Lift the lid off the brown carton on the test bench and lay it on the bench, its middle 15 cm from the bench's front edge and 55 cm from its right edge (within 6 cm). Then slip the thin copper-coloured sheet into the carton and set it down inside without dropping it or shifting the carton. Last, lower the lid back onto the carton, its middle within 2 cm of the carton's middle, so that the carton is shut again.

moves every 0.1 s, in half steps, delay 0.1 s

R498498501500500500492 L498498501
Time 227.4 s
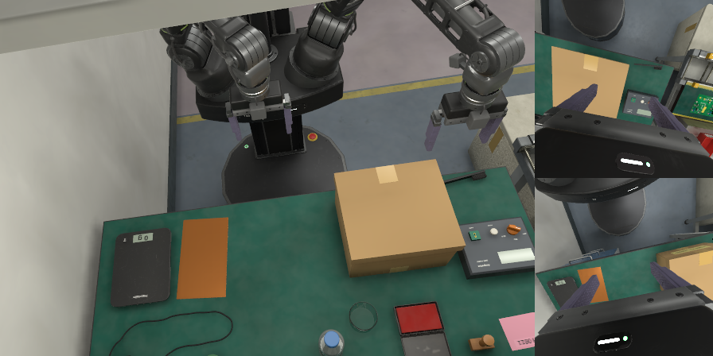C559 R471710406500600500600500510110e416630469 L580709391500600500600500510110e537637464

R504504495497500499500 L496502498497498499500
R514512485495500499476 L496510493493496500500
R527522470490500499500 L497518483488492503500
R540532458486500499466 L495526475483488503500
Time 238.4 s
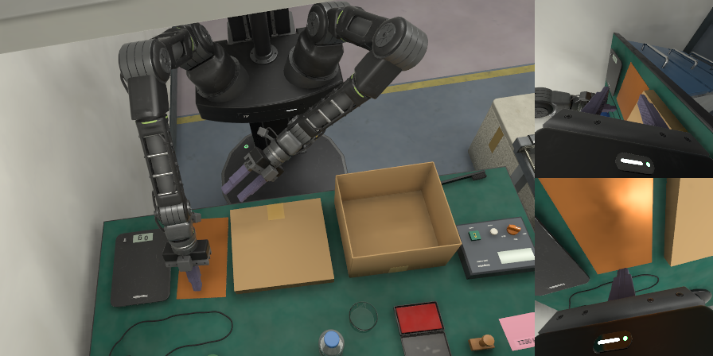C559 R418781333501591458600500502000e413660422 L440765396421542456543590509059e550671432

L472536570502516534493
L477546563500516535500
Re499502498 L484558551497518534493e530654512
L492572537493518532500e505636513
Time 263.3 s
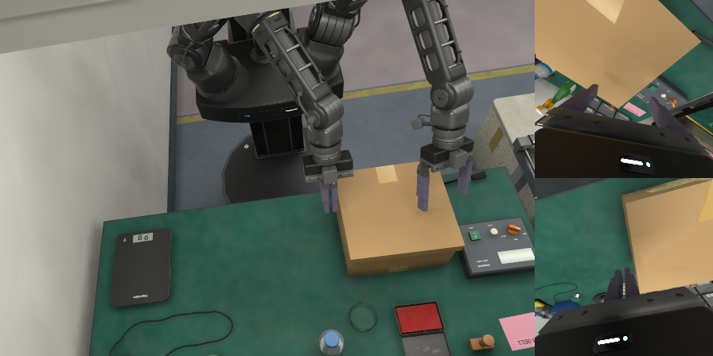C559 R509742370503591458600501510007e459644460 L577739371503586450589520540108e546637472

R485448523 L507448524
R486464515 L503462517
R493480509 L501480509
hold
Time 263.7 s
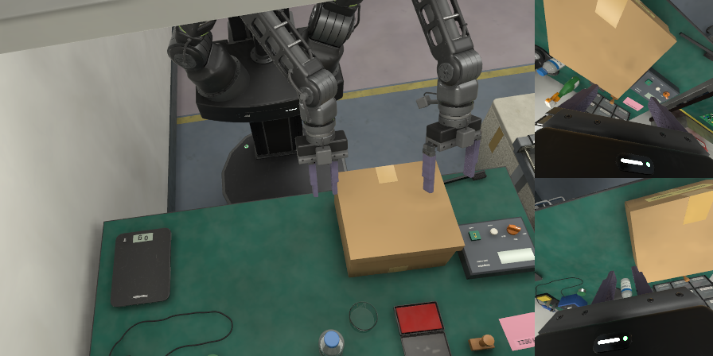C559 R506730375503591458600501510035e453639465 L578727376503586450589520540108e547635482

L497498502
hold
hold
hold
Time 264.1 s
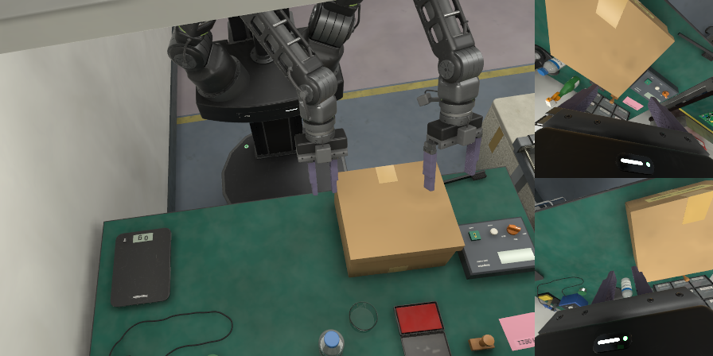C559 R506730375503591458600501510035e453639465 L578727376503587450589520540108e547635483

R497498502
L495496503
R497498502
hold
hold
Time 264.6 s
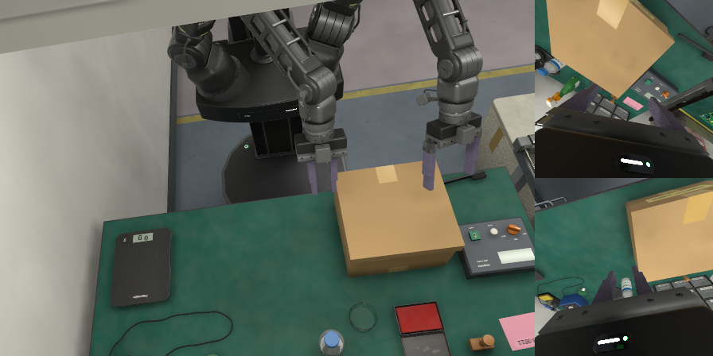C559 R506730375503591458600501510035e453639465 L578727376503587450589520540108e547635483

hold
hold
hold
hold
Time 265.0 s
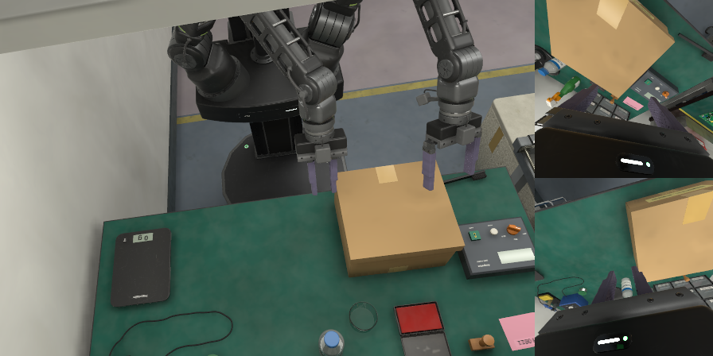C559 R506730375503591458600501510035e453639465 L578727376503587450589520540108e547635483

hold
hold
hold
hold
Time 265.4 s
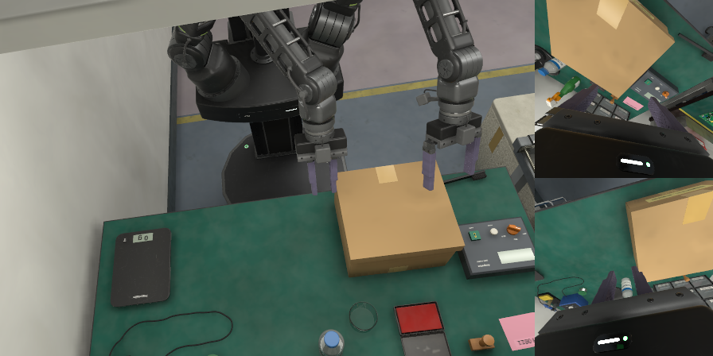C559 R506730375503591458600501510035e453639465 L578727376503587450589520540108e547635483

done
